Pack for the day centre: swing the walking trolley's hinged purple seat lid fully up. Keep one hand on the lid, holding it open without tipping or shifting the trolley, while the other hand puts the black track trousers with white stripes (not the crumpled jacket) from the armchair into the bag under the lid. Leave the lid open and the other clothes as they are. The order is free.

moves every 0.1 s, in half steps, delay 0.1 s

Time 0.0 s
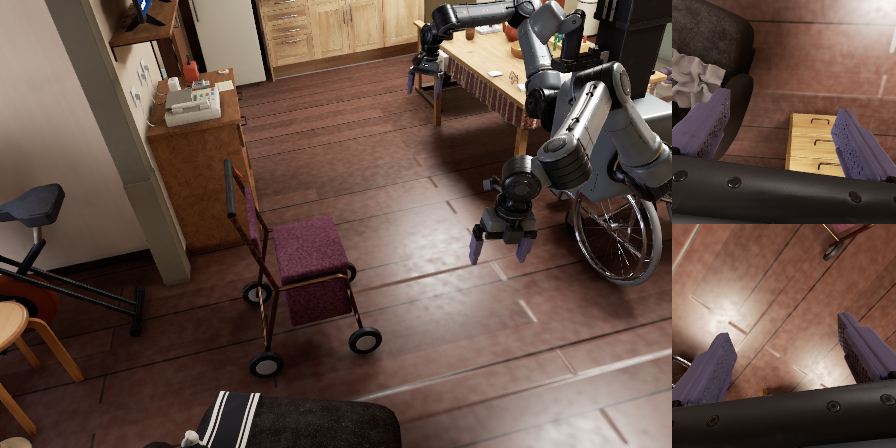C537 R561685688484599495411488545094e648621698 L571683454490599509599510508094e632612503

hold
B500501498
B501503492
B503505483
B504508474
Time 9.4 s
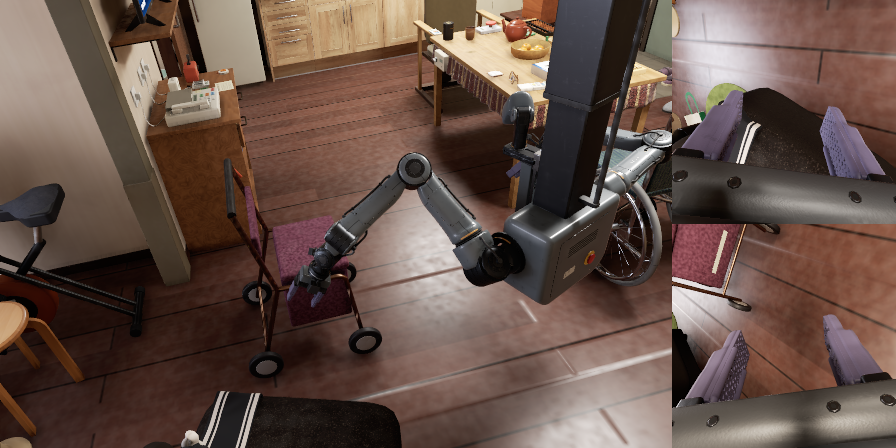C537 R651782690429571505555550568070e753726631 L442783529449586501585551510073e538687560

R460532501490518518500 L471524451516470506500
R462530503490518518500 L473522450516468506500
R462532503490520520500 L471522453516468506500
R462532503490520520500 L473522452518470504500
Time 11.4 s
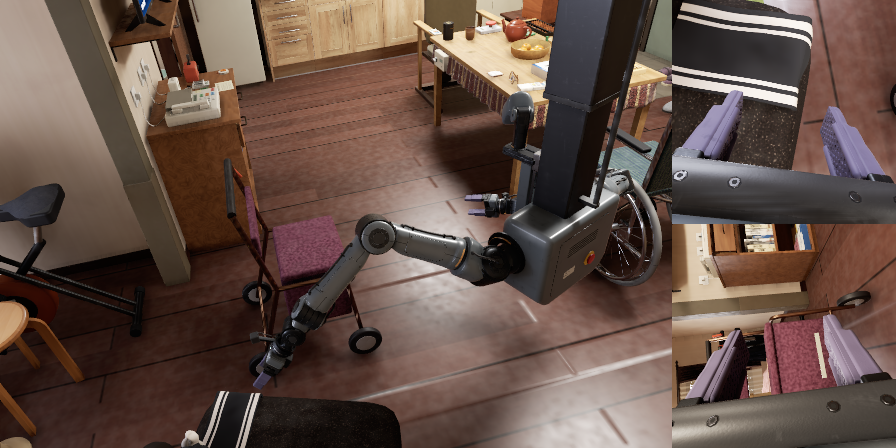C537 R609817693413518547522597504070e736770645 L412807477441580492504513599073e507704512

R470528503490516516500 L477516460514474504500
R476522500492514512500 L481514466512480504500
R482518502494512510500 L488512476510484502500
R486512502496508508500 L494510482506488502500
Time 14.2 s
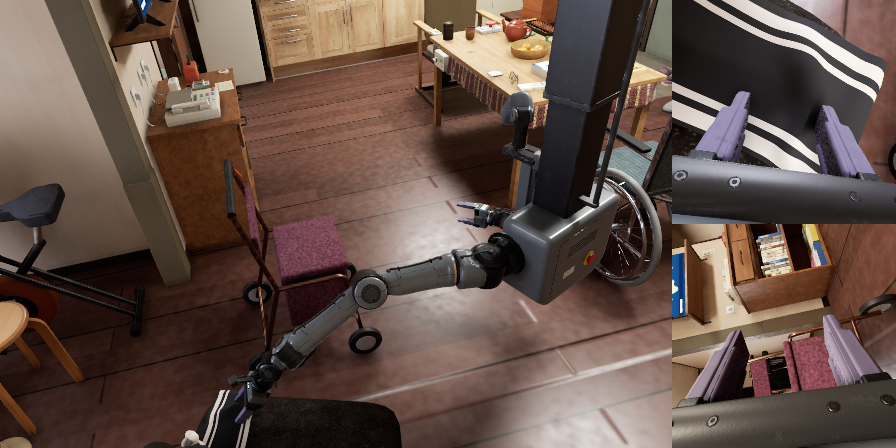C537 R601824694419510557508599494070e726787642 L393830464440579487479500598061e500742498

L504510500500500500490
L504510500500500498490
hold
L506510500500500498490
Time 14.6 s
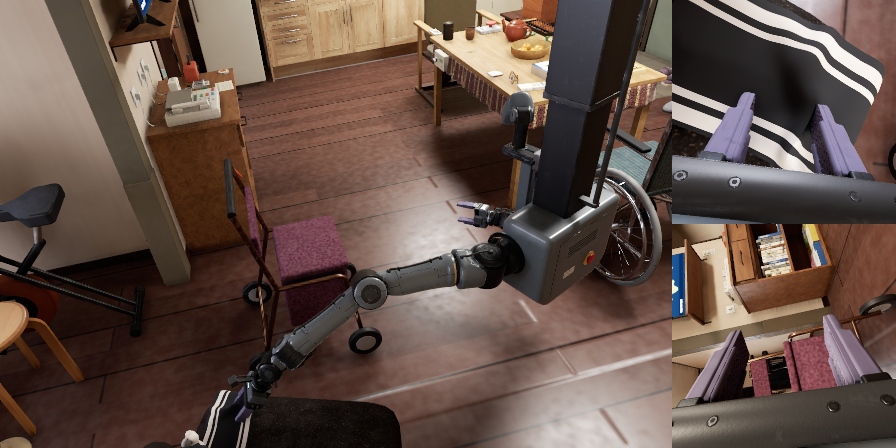C537 R601824694419510557508599494070e726787642 L393830464440579487479500598051e500742498

L506510500500500500490
L506510502500500500490
L506510502500500498490
L506510502500500498490
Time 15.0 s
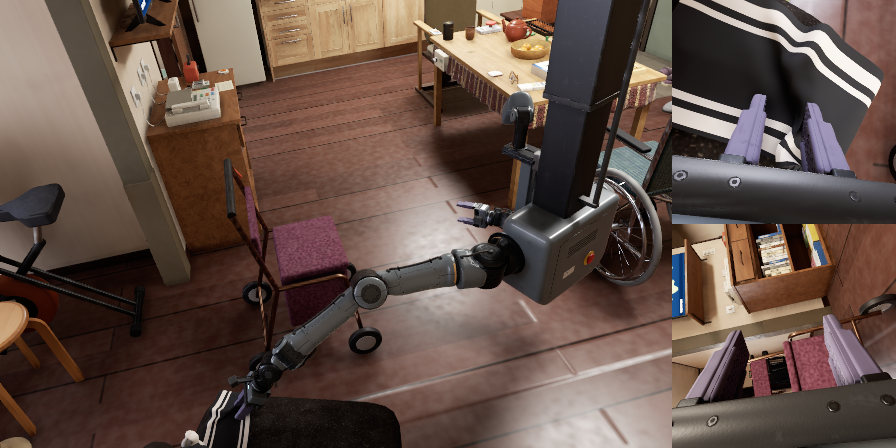C537 R601824694419510557508599494070e726787642 L393829464440579487479500598033e500742499

L506510500500500498490
L508510500500500498490
L508510500500500498490
L506510502500500498492
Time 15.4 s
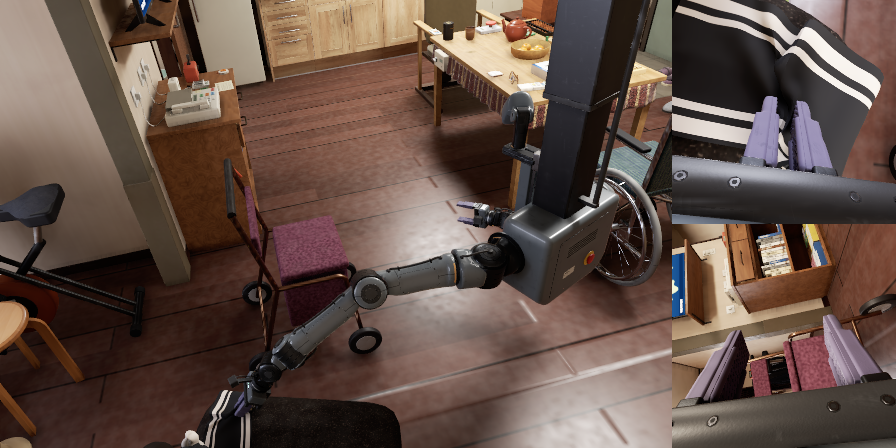C537 R601824694419510557508599494070e726787642 L393829464440579487479500598014e500742499

L506510502500500498493
hold
hold
hold
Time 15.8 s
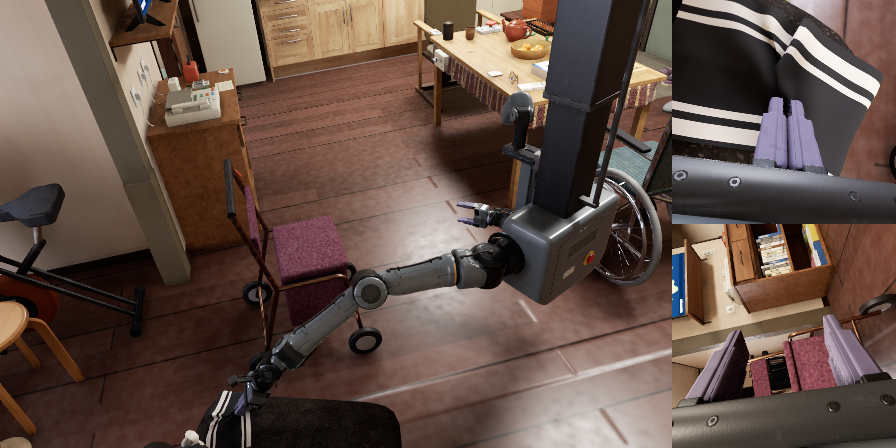C537 R601824694419510557508599494070e726787642 L393829464440579487479501598005e500742499

hold
hold
L506510502502500498500
hold
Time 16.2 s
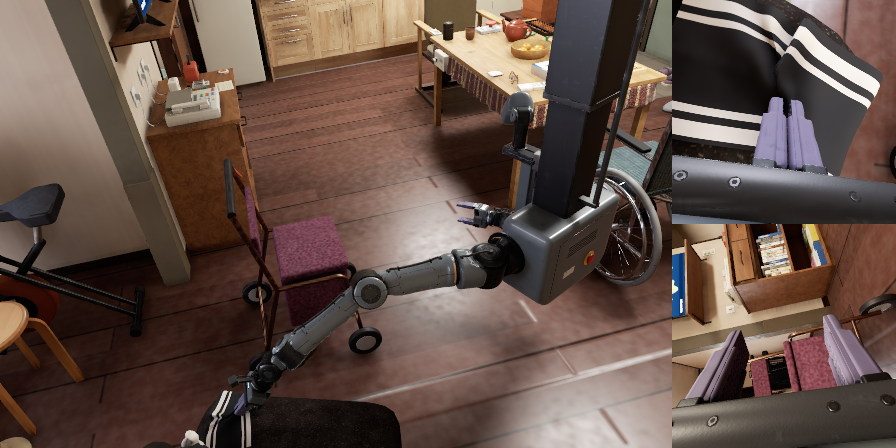C537 R601824694419510557508599494070e726787642 L393829464440579487479501598005e500742499

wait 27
L506506502
L506490504
L504466504e496474518
L500434506500502498495e498456528
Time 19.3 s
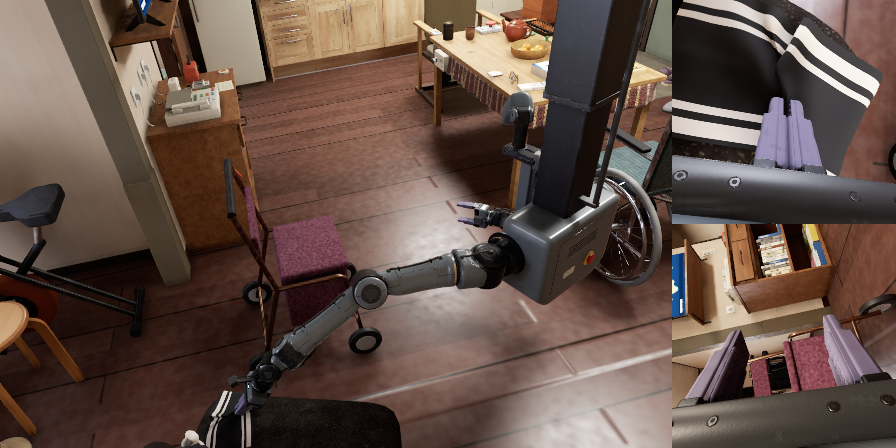C537 R601824694419510557508599494070e726787642 L394828464440579487479500598004e500740500

L500412508e500438528
L502400518500506498500
L508398528500510498500
L517402540498514498500
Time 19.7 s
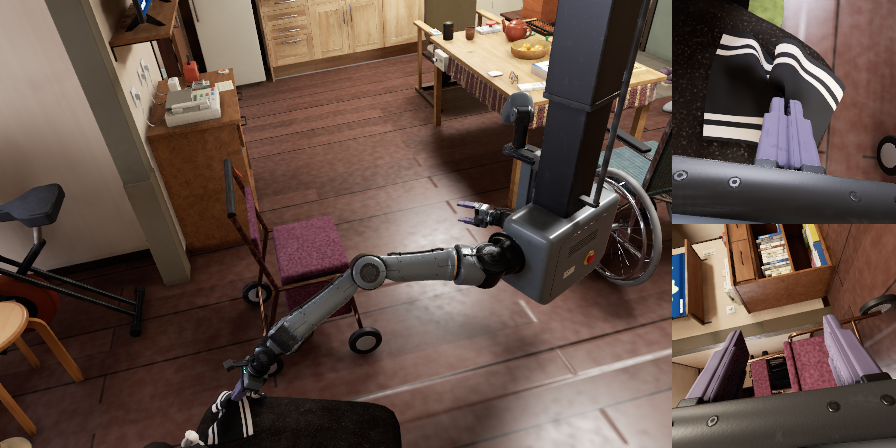C537 R601824694419510557508599494070e726787642 L394808468441580489483500599003e501724507

L523410554498516496500
L527420568498520494500
L531428577498524494500
L536440585498528494500
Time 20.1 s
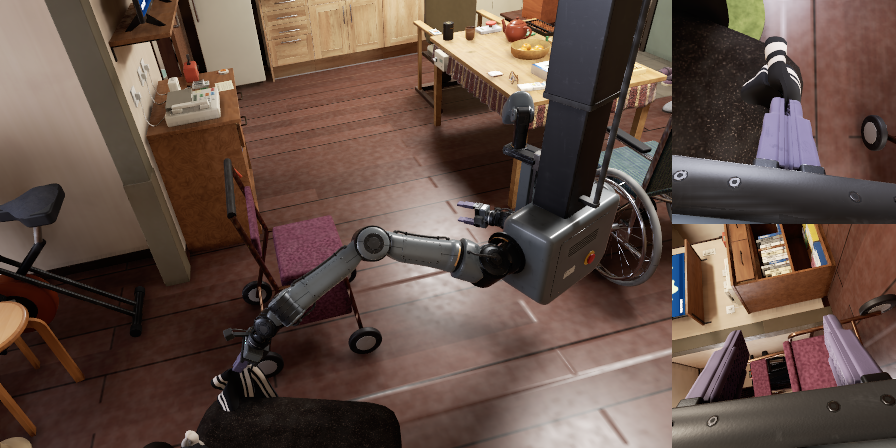C537 R601824694419510557508599494070e726787642 L400789480442581496496502600003e505708517

L540448591498530494500
L542456593500530492500
L542458597500532492500e533456539
L542460597498532494500e533460537
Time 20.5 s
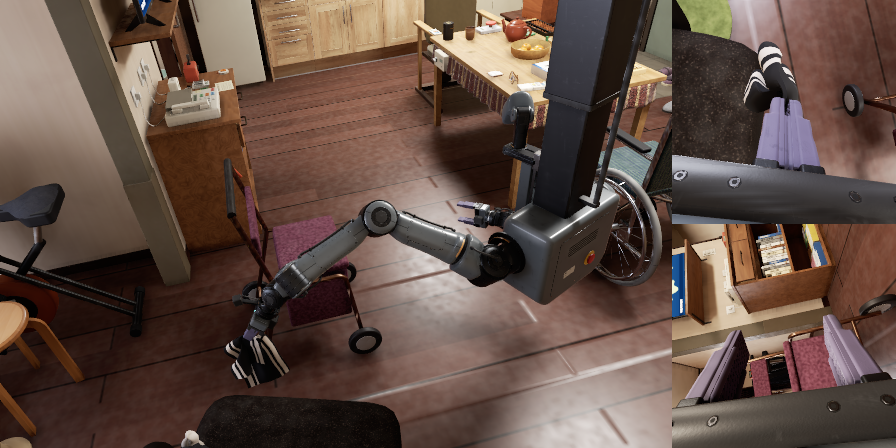C537 R601824694419510557508599494070e726787642 L407779497445583506515503599003e510701526

L544458597498532494500
L544458595498532492500
L544458595498532492500
L544460595498532492500
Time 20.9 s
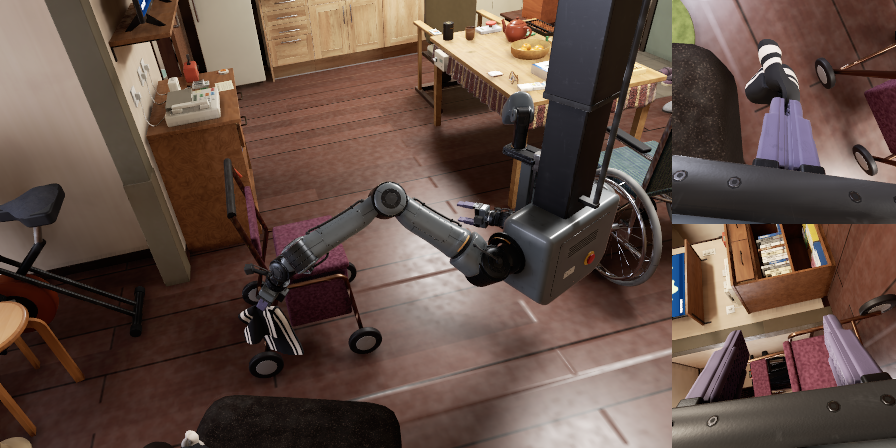C537 R601824694419510557508599494070e726787642 L418768521453586518541503591003e520691537

L544460595498530494500
L544460595498530494500
L542460593500530492500
L537464581500528494500
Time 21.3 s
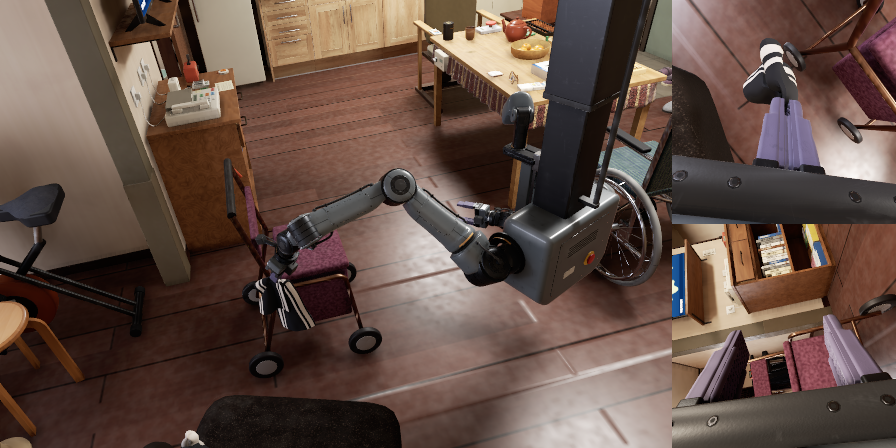C537 R601824694419510557508599494070e726787642 L427760539460588525558503581003e525688543

L531470565500524496500e520480500
L523480548500516496500e514482494
L517486532500510496500
L508492518500506498500
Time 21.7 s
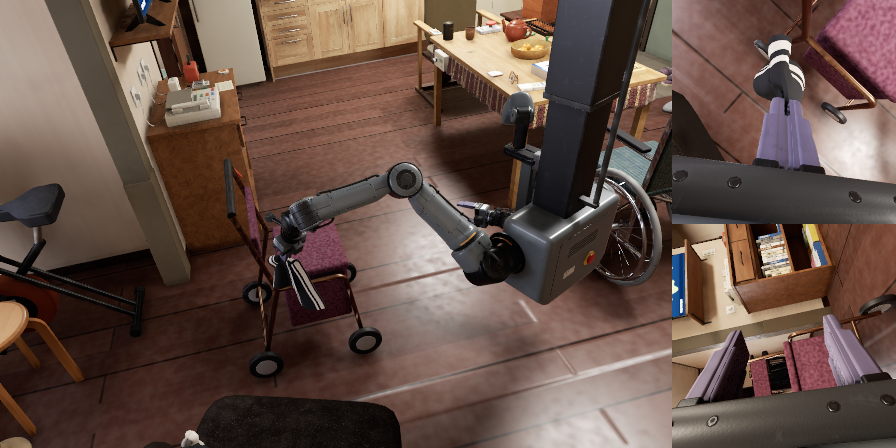C537 R601824694419510557508599494070e726787642 L433754554469590531571501570003e529684544

L502496506500504500500
hold
hold
hold
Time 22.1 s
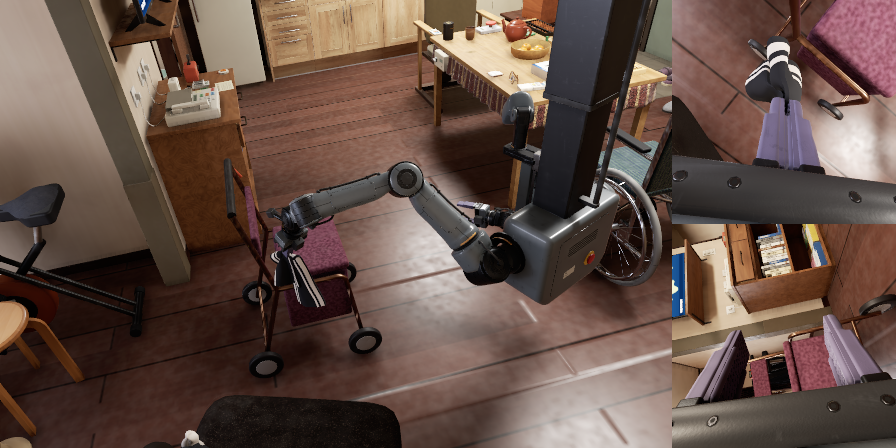C537 R601824694419510557508599494070e726787642 L435753556470590532574500568003e530683544

hold
hold
hold
hold
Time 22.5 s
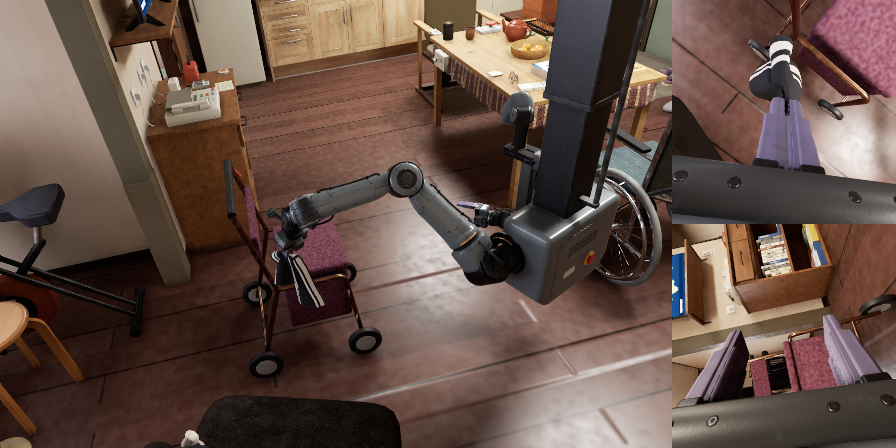C537 R601824694419510557508599494070e726787642 L435753556470590532574500568003e530683544

hold
hold
hold
hold
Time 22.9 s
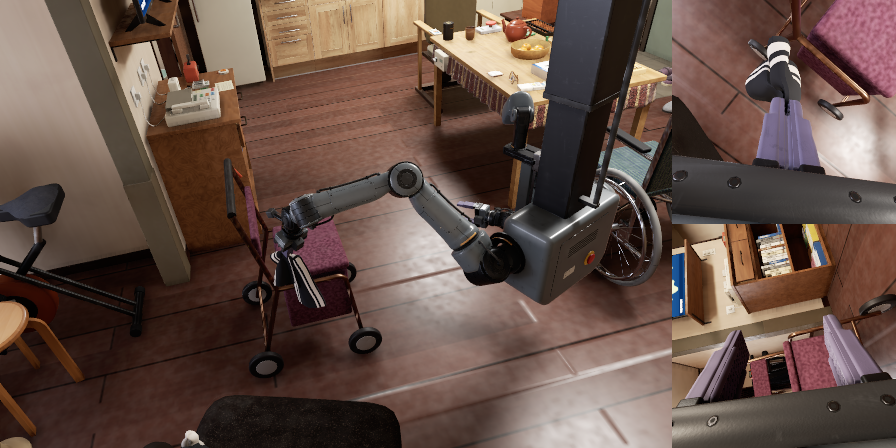C537 R601824694419510557508599494070e726787642 L435753556470590532574500568003e530683544

hold
hold
hold
hold
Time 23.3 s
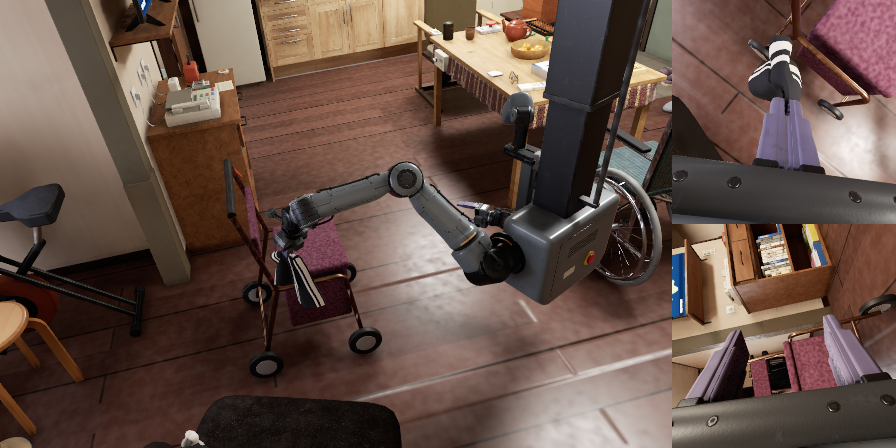C537 R601824694419510557508599494070e726787642 L435753556470590532574500568003e530683544

hold
hold
hold
hold
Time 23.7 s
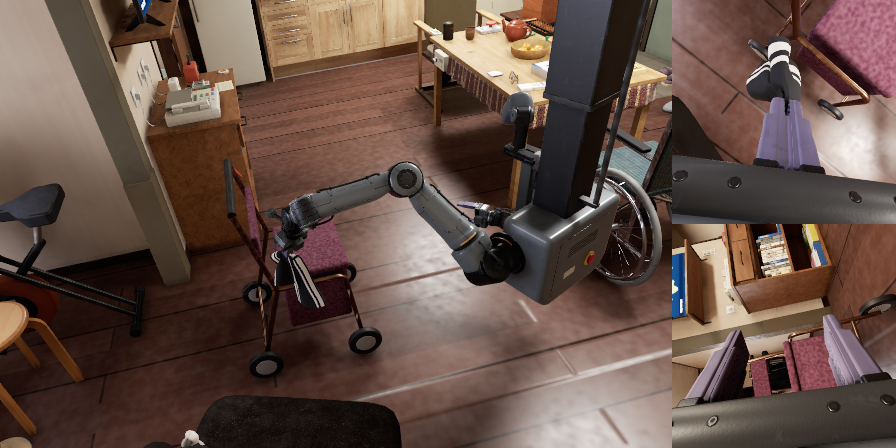C537 R601824694419510557508599494070e726787642 L435753556470590532574500568003e530683544

hold
hold
hold
hold
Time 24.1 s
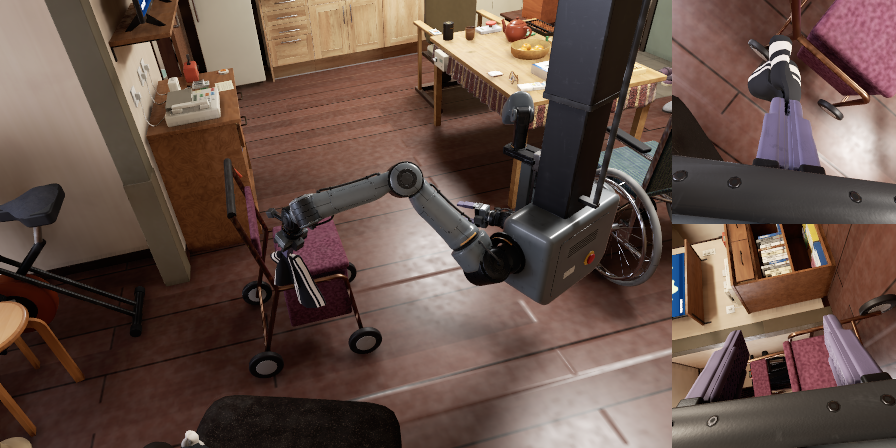C537 R601824694419510557508599494070e726787642 L435753556470590532574500568003e530683544

B502498504
B506494512
B511488523
B516482534
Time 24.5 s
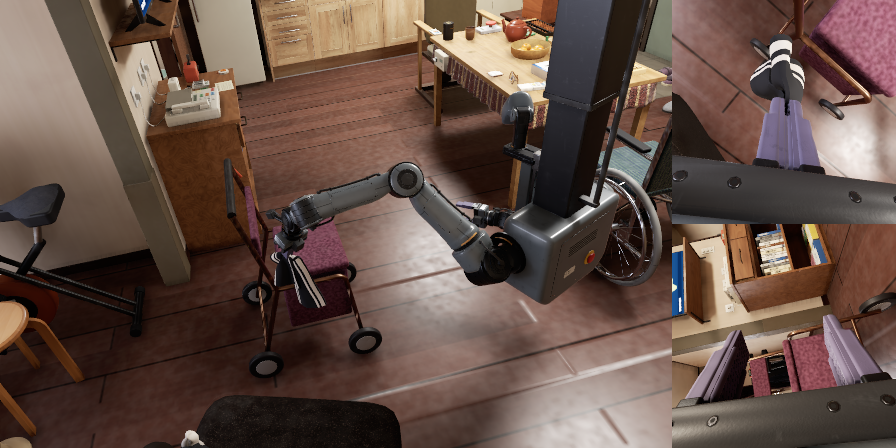C537 R598825695417510555508599494070e723787649 L435753553469590531572500570003e530683543

L500500506500500500500 B522478545
B526474553
B530470560
B533467567
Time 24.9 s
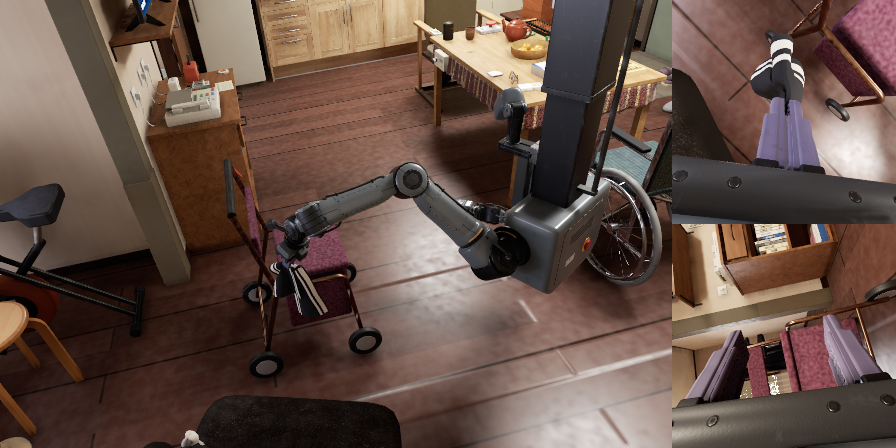C537 R581824701411510545509599495070e712787668 L437753540466590527563500578003e532683542

B536465572
L498500502 B538464575
B539463577
B539463577
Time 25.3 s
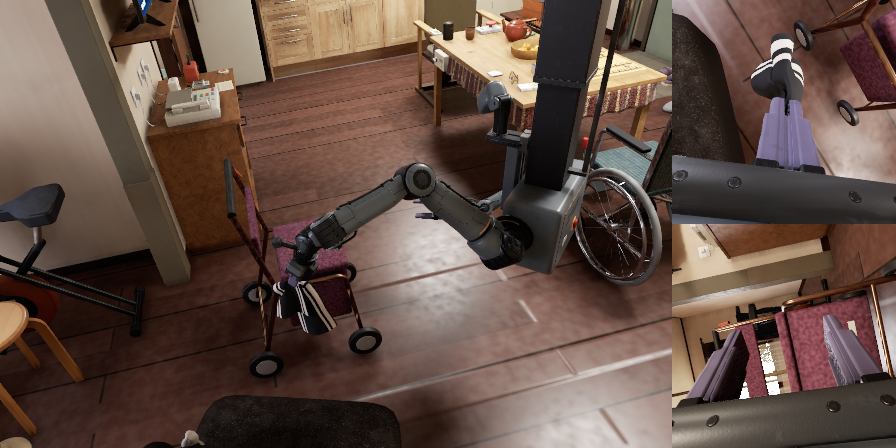C537 R550824707404510524510599498070e685787703 L444753518461590519545500590003e537684540

B538464575
B536465572
B533467568
B530470562
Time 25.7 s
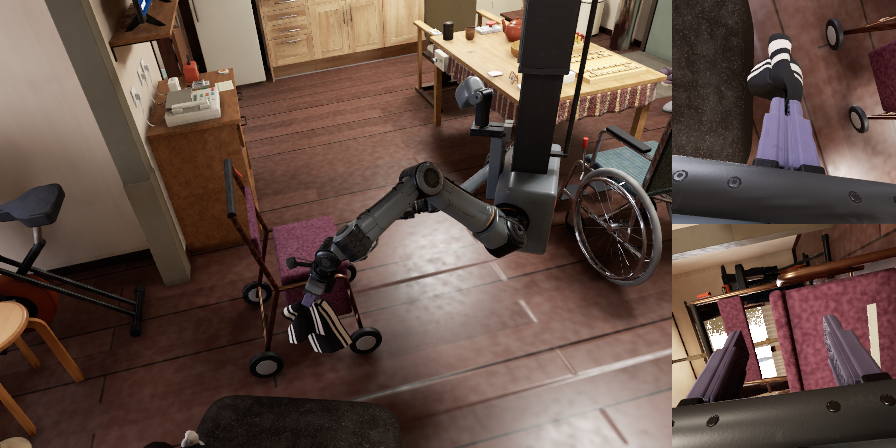C537 R516824705401510501510599500070e648787732 L456753497457590510523500597003e542684540

B527474554
B522478545
B516485535
B509494525
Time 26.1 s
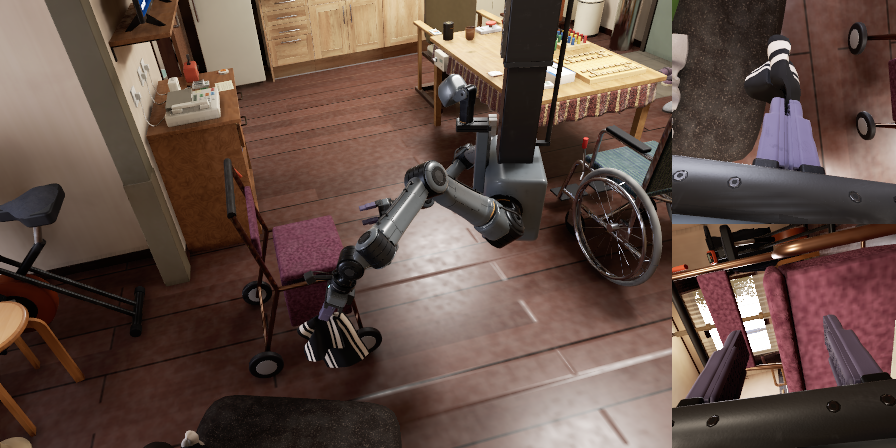C537 R491824698402510484510599502070e617787748 L468753483456590502506500600003e545684540

B503501514
hold
hold
hold
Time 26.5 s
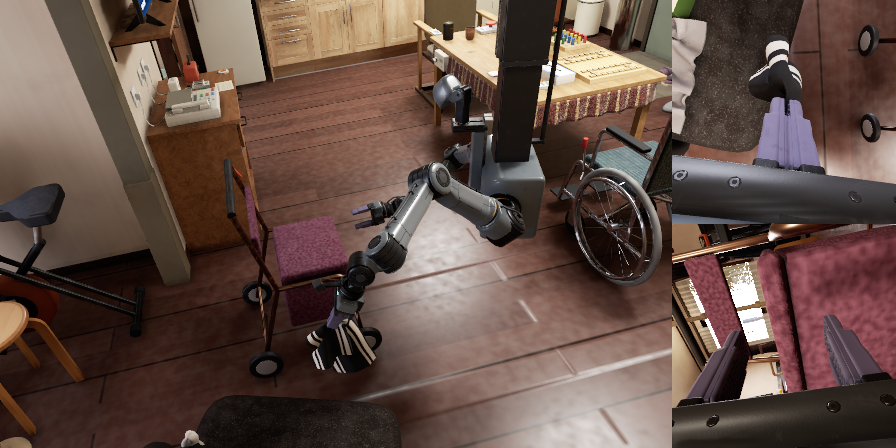C537 R485824692403510479510599502070e608787749 L473753476456590500500501600003e547684538

hold
hold
hold
hold
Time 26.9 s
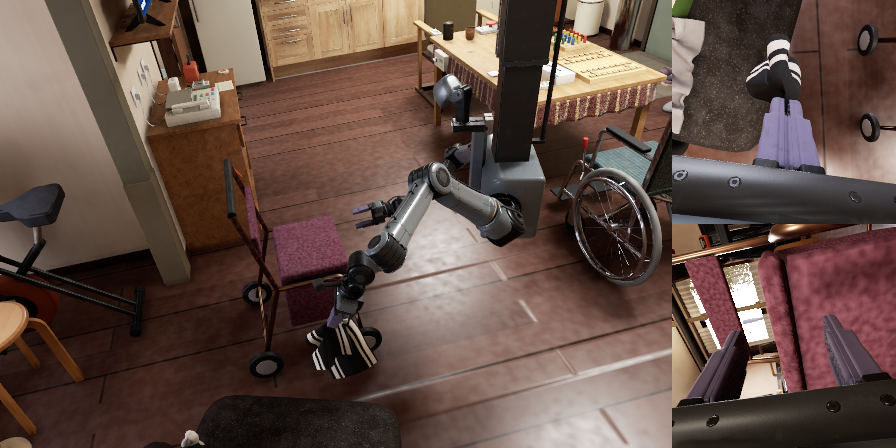C537 R486824693403510479510599502070e609787749 L473753477456590500501500600003e547684538

hold
hold
hold
hold
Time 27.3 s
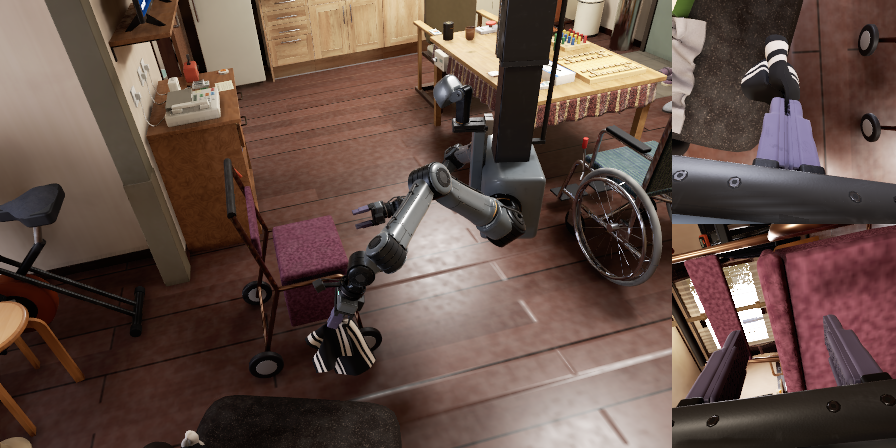C537 R486824693403510479510599502070e609787749 L473753477457590500501500600003e547684538

hold
hold
hold
hold
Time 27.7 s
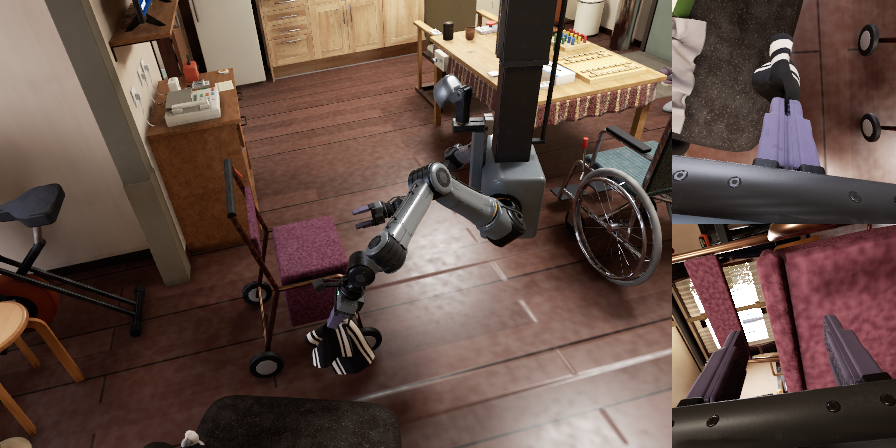C537 R486824693403510479510599502070e608787749 L473753477457590500501500600003e547684538

hold
hold
hold
hold
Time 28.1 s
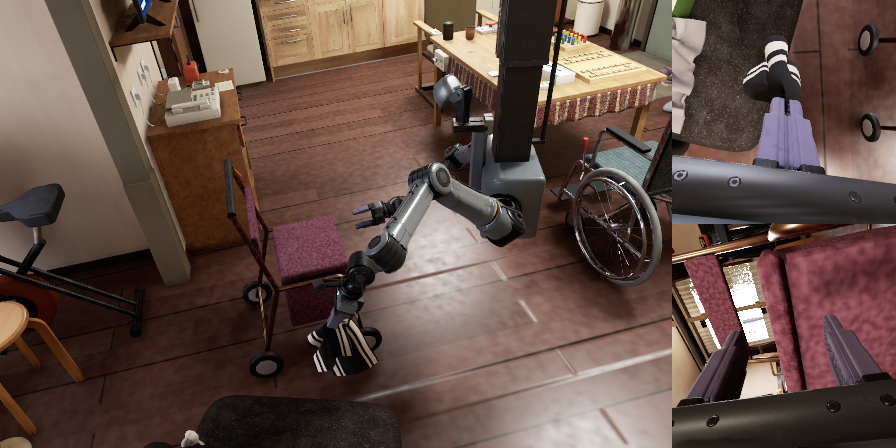C537 R486824693403510479510599502070e608787749 L473753477457590500501500600003e547684538

hold
hold
hold
hold
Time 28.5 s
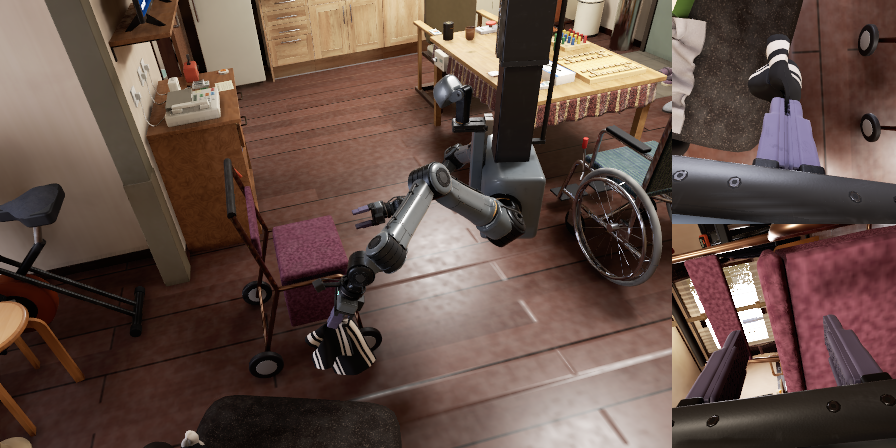C537 R486824693403510479510599502070e608787749 L473753477457590500501500600003e547684538

hold
hold
hold
hold
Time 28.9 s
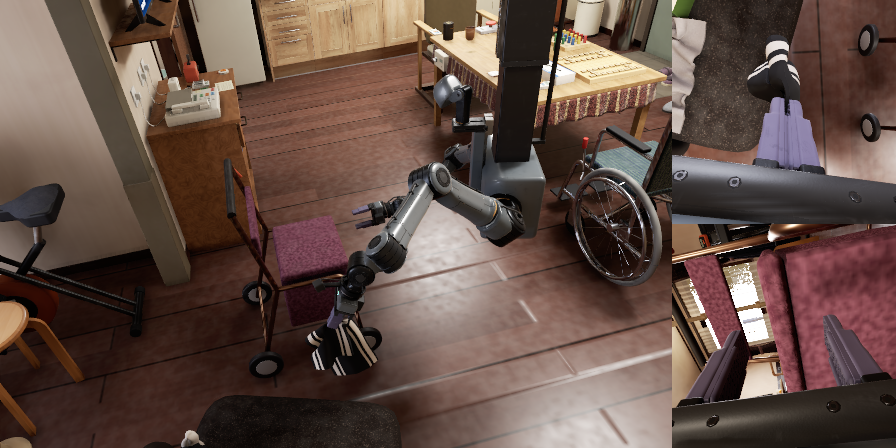C537 R486824693403510479510599502070e608787749 L473753477457590500501500600003e547684538

hold
hold
hold
hold
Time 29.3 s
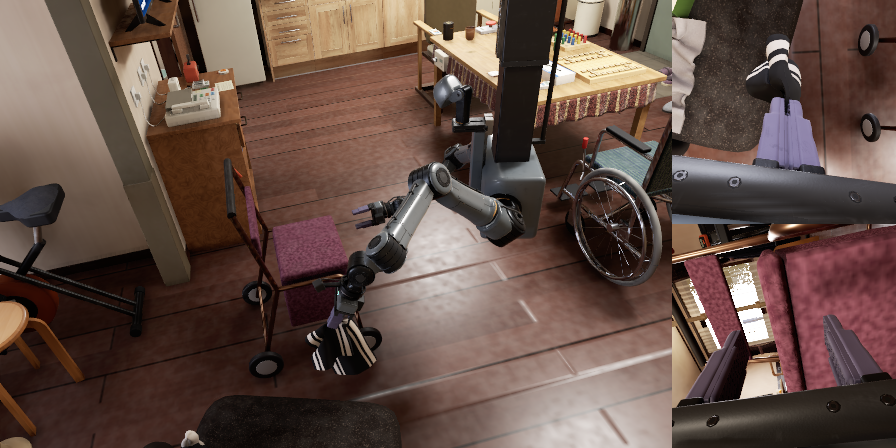C537 R486824693403510479510599502070e608787749 L473753477457590500501500600003e547684538

hold
hold
hold
hold
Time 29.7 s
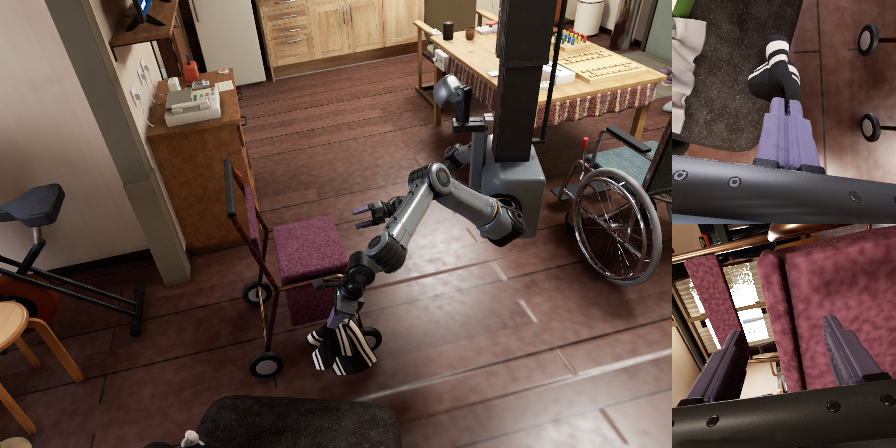C537 R486824693403510479510599502070e608787749 L473753477457590500501500600003e547684538

hold
hold
hold
hold
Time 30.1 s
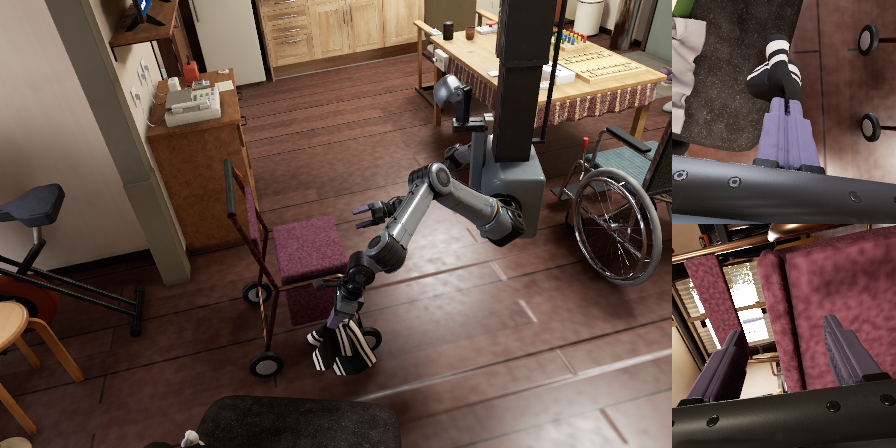C537 R486824693403510479510599502070e608787749 L473753477457590500501500600003e547684538

hold
R482500498500500498500
R460500495502500494500
R436498491502498492500
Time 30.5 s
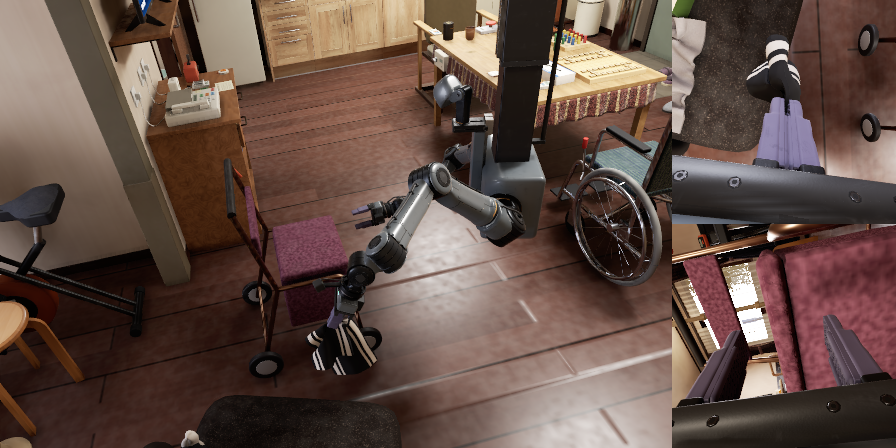C537 R484825692403511479511599502070e608787748 L473753477457590500501500600003e547684538

R422496489502498490500
R422496489502498490500
R432498489502498492500 L498500504
R448500491 L492500522502504502500
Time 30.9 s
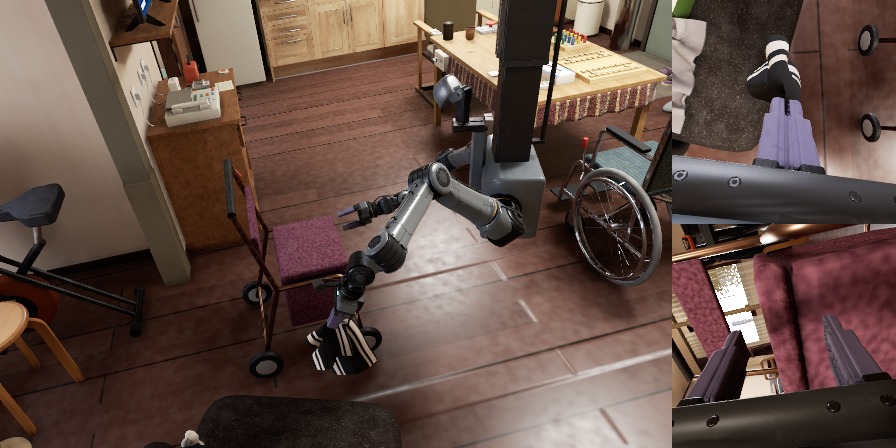C537 R467824690404518478518598504070e594790742 L473753477456590500501500600003e547684538

R462500493502500498500 L485500544502510504500
R476500494 L473498570502514506500
R486498498 L466498591502518506500
R494494500 L464498599504520506500
